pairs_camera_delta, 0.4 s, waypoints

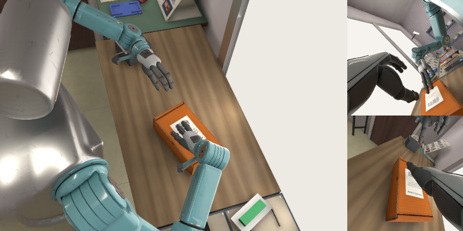R 43 125 1109, -14 53 84, -21 -84 49, 28, tips 55 104 74, 26 141 100, 5 153 102. L -36 -94 1102, 45 86 25, -41 -6 91, 70, tips 15 -4 124, 21 -89 125, 4 -89 125. Base. Camera 1883, 6 -53 -84

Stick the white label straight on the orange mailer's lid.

R: position x=-10 y=-3 z=+33 rotation rx=-0.5 ry=-0.5 rz=-1.2 grip=+1 thumb thumb_x=+0 thumb_y=+0 thumb_z=+0 index index_x=+0 index_y=+3 index_z=-4 middle middle_x=+0 middle_y=-1 middle_z=+0 | L: position x=+0 y=+0 z=+0 thumb thumb_x=+0 thumb_y=+0 thumb_z=+0 index index_x=+0 index_y=+0 index_z=+0 middle middle_x=+0 middle_y=+0 middle_z=+0 | base forward=+0 left=+0 turn_left=+0.0
